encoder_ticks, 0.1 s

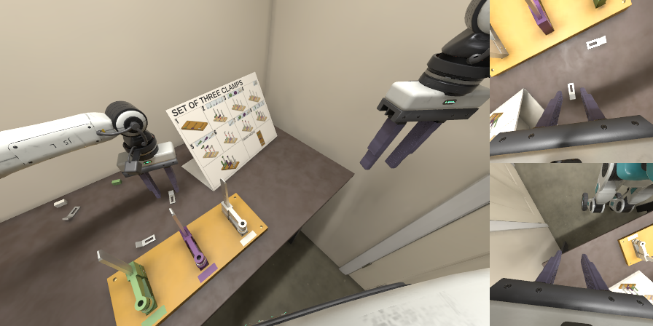R joints 106 80 -80 119 -74 111 -129, 339 -370 1068, 0 0 -100, 15 99 0, 50. L joints 88 32 -95 87 -91 84 -115, 510 155 887, 0 0 -100, -17 99 0, 46. Torso joints 366. Base. Camera 149 -18 1336, 68 -15 -72, -22 -97 0
3257,2960,1137,3403,1203,3308,576,50,3049,2409,965,3034,1010,3002,736,46,366,0,0,2048

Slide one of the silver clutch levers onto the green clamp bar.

3257,2959,1137,3402,1203,3308,576,50,3039,2406,960,3030,1002,2992,730,46,366,0,0,2048
